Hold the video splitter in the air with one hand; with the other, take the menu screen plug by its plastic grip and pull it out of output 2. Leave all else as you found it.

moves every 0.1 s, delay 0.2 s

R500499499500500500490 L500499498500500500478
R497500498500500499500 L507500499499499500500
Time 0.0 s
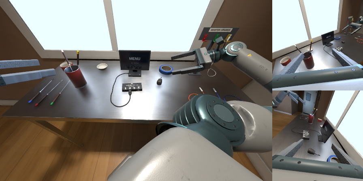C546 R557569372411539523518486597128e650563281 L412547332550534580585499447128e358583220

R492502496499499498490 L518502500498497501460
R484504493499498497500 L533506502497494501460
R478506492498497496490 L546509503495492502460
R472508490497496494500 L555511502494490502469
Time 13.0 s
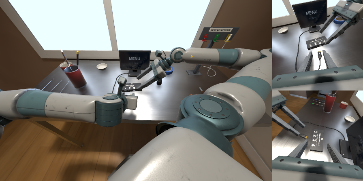C546 R508593359428569496494499600088e635544329 L492593335511563577599500485046e400549283

R513474499 L483477488
R508486499 L490488492499500500500
L495494496
hold
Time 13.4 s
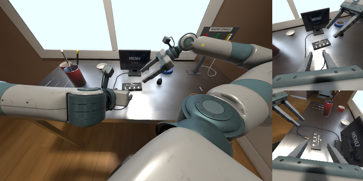C546 R514580360428569496494499600088e638544325 L485581330512563577599500485046e392540277

hold
hold
hold
hold
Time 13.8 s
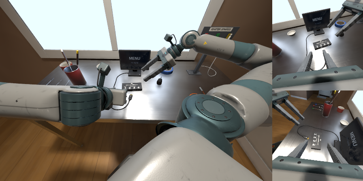C546 R515579360427569496494499600088e638544324 L484579329512564576599500485046e391538276

hold
hold
hold
hold
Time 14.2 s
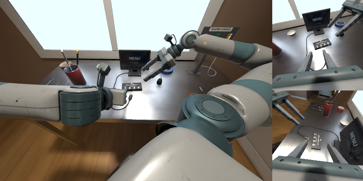C546 R514579360427569496494499600088e638544324 L483579329512564576599500485046e391538276

hold
hold
hold
hold
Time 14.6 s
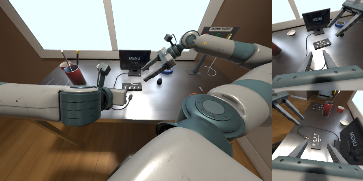C546 R514579360427569496494499600088e638544324 L483579329512564576599500485046e391538276

done
